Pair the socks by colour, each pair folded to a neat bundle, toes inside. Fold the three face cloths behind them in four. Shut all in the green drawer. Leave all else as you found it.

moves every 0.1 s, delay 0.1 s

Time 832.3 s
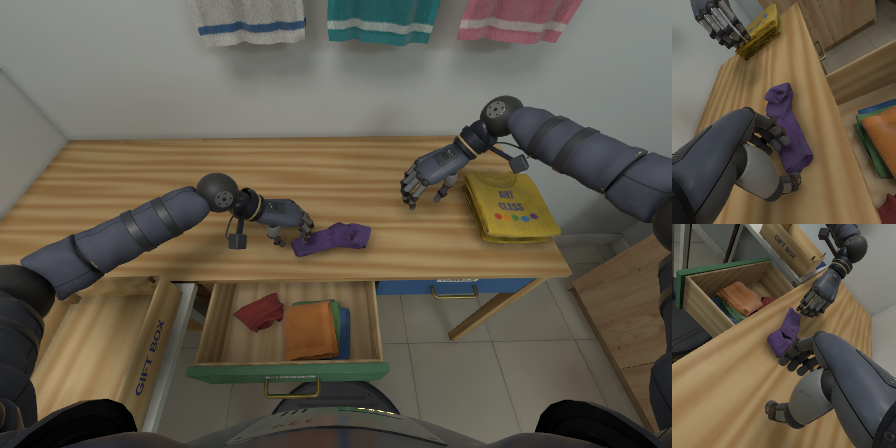C555 R554625356497600499404497474050t515514624i521579626m504580625r487580622l472582609e612567296 L475644340504600501404504472038t515480624i521427625m504427625r488426622l473424609e390592284 E500554

L500510500
L500512500
L500512500500500499500
L500511500
L500509500
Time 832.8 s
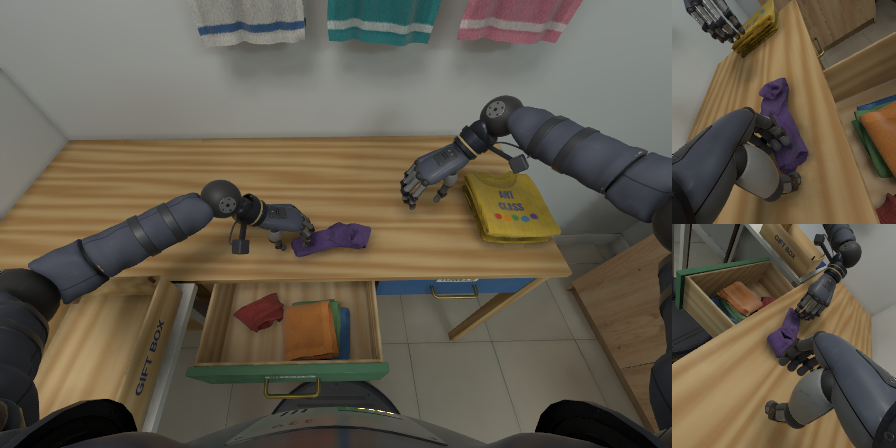C555 R554625356497600499404497474050t515514624i521579626m504580625r487580622l472582609e612567296 L475649340505600501404505472038t515480624i521427625m504427625r488426622l473424609e391594283 E500554

L500506500
hold
L500501500
hold
hold
hold
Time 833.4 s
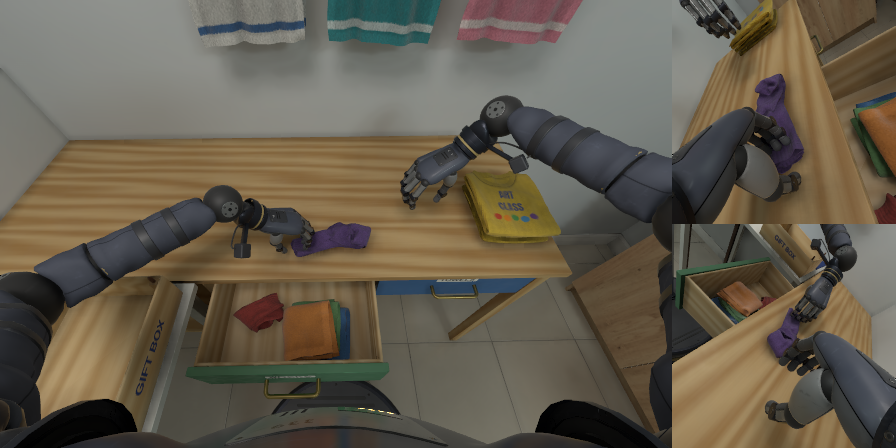C555 R554625356497600499404497474050t515514624i521579626m504580625r487580622l472582609e612567296 L475652340505600501404505472038t515480624i521427625m504427625r488426622l473424609e391595283 E500554

L500501500
hold
L500501500
L500501500
L500502500
hold
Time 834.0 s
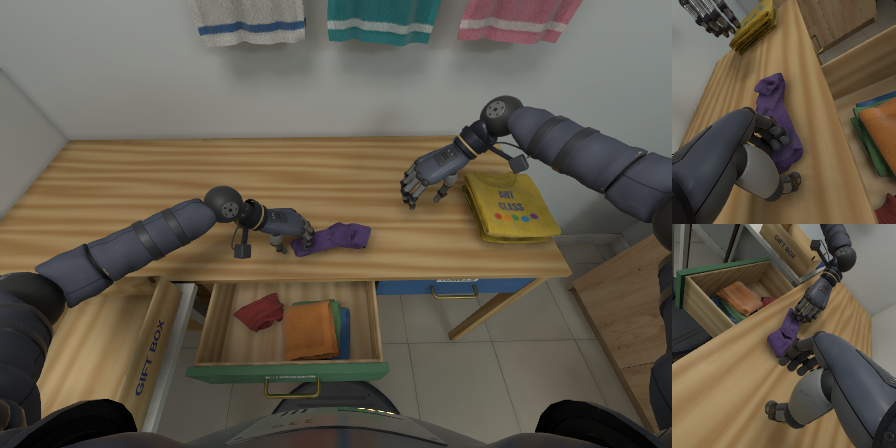C555 R554625356497600499404497474050t515514624i521579626m504580625r487580622l472582609e612567296 L475652341505600501404505472038t515480624i521427625m504427625r488426622l473424609e391595283 E500554

L500501499
L500501499
L500501500
L500501500
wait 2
Lt500496500i500504500m500504500r500506500l500504500
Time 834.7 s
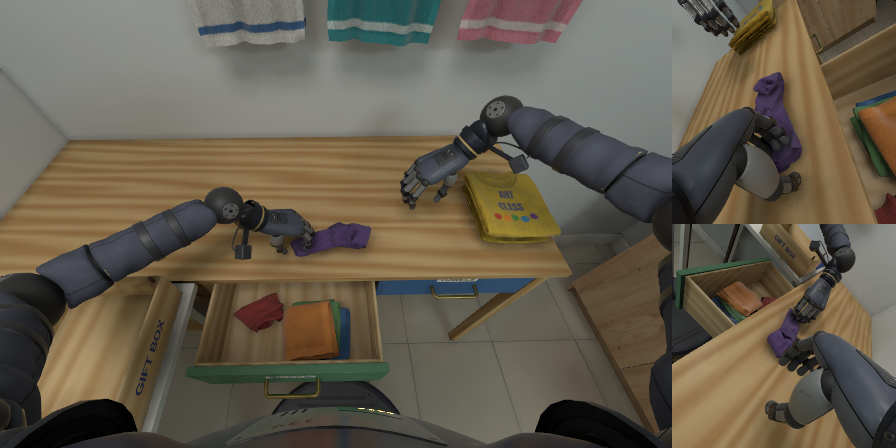C555 R554625356497600499404497474050t515514624i521579626m504580625r487580622l472582609e612567296 L475653340505600501404505472038t515480624i521427625m504427625r488426622l473424609e391596283 E500554

L502500501
L503500501t500496500i500504500m500505500r500506500l500504500
L503501501t500497500i500504500m500504500r500506500l500504500
L503501501t500497500i500504500m500504500r500506500l500505500
L503500501t500497500i500504500m500504500r500506500l500505500
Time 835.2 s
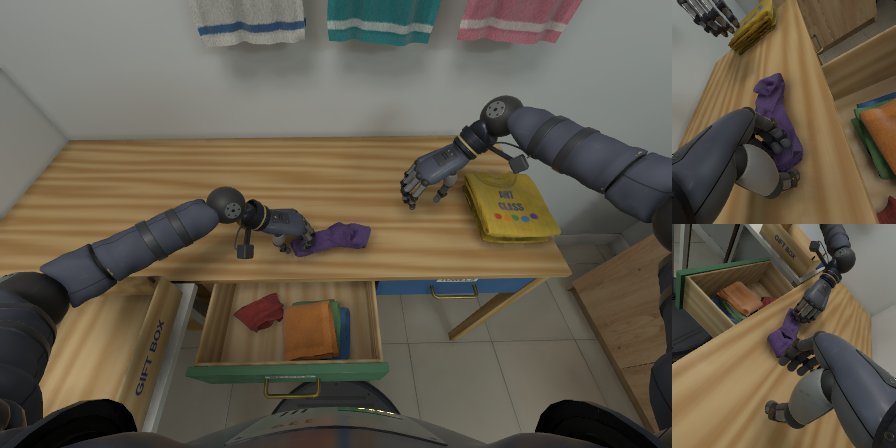C555 R554625356497600499404497474050t515514624i521579626m504580625r487580622l472582609e612567296 L477653341505600501404505472026t515474624i521434625m504434625r488436622l472431609e392596284 E500554

L503500501t500497500i500504500m500504500r500506500l500505500
L503500501t500496500i500504500m500504500r500506500l500505500
L503500501t500496500i500504500m500504500r500506500l500506500
L503501501t500496500i500504500m500504500r500506500l500506500
L503501501t500496500i500504500m500504500r500506499l500506500
